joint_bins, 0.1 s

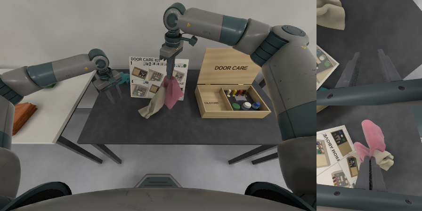R joints 95 21 -85 91 -86 97 -165, 631 -60 298, 0 0 -100, -82 57 0, 2. L joints 79 47 -83 107 -98 91 -70, 584 255 162, 0 0 -100, -77 64 0, 42. Torso joints 764. Base. Head 0 52. Camera 132 1 682, 61 0 -79, 0 -100 0

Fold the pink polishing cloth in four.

128 128 128 128 128 128 128 0 128 128 128 128 128 128 128 83 128 128 128 128 128 128
